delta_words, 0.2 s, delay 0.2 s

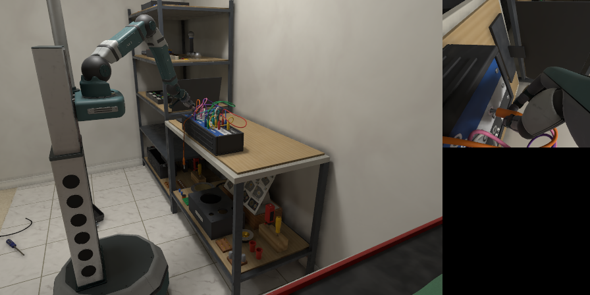R -152 410 1762, 69 70 14, -17 -3 99, 0, tips 15 36 123, 16 57 125, 7 45 63. Base. Camera 1339, 0 35 94, 100 0 0

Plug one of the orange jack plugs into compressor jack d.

R right 1 down 2 tipaway 0 open 1t506540477i509459472m500500500 B500500500
